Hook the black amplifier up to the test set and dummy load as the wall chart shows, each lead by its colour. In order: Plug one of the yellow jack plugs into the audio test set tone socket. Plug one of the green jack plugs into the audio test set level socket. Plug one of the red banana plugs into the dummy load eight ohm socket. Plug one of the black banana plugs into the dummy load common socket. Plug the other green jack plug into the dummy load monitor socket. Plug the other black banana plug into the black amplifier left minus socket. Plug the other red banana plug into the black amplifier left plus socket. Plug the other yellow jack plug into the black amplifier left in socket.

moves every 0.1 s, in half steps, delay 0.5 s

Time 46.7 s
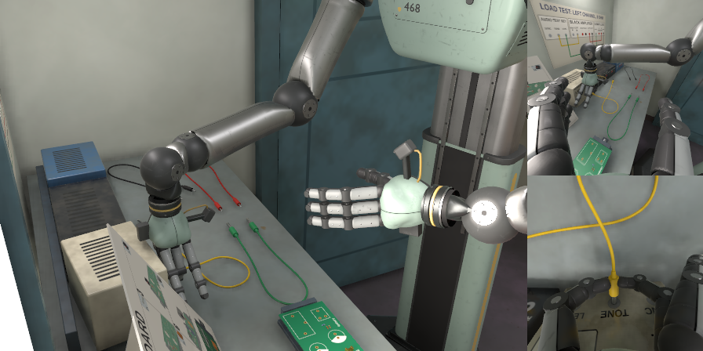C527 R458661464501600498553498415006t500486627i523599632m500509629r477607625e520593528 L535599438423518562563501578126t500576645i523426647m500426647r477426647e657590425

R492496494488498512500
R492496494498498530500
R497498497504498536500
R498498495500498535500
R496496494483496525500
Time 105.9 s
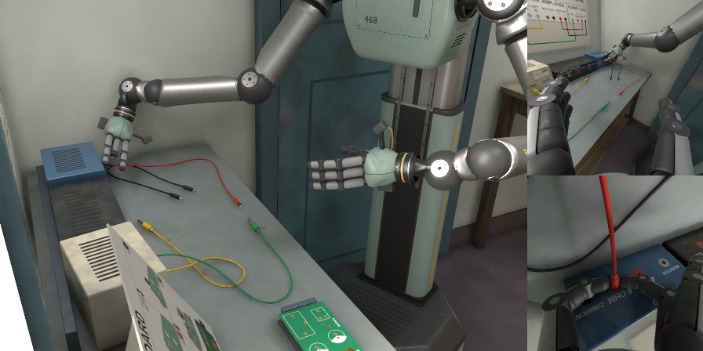C527 R394661581472578444545459420019t500480629i523601630m500517631r477599632e497603592 L539618503416518552553501585126t500576645i523426647m500426647r477426647e663609506

R504496502r500503497
R507498503
R508498506r500499501
R510492507r500498502
R515486511
R522476520506502502500
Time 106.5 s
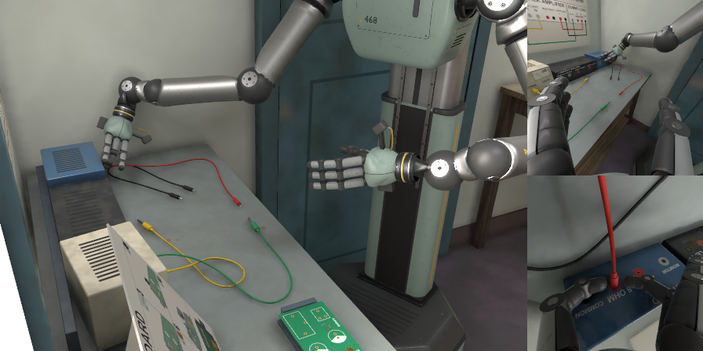C527 R394660581472578444544459420022t500480629i523601631m500519631r477604628e497603592 L539618503416518552553501585126t500576645i523426647m500426647r477426647e663609506

R531466530513504505500
R543460531523502512500
R552456526531496520500
R553460509536486524500
R548468494537476525500
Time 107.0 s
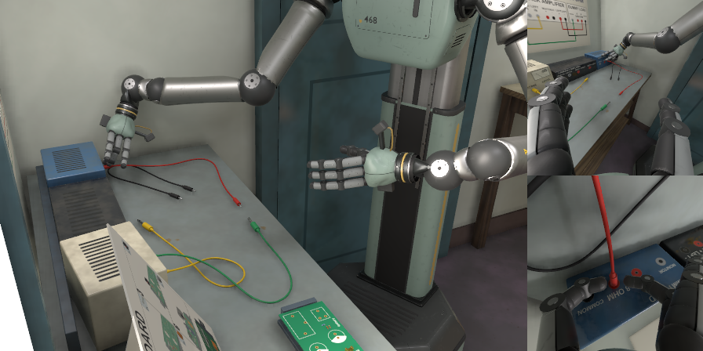C527 R396658583471579445543459419022t500480629i523601631m500519631r477603629e501605591 L539618503416518552553501585126t500576645i523426647m500426647r477426647e663609506

R545476482539468525500
R541478476539462525500
R540482473538460523500
R540484473535460519500
R541490474532458516500
